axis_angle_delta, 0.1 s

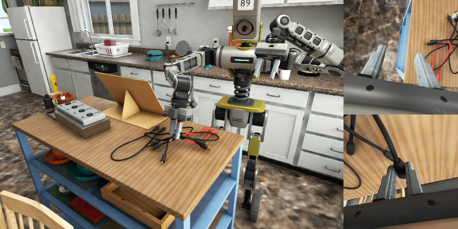R 640 -162 1014, 29 -5 -95, 20 98 1, 16. L 459 137 1246, 55 -13 -83, -24 -97 -1, 50. Base. Camera 1364 180 1471, -82 -40 -41, -42 91 -3

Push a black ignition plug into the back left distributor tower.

right position: -2.7 0.2 4.7; rotation: 0.16 0.39 -0.91 16.0; gripper: 0.0
left position: 0.0 0.0 0.0
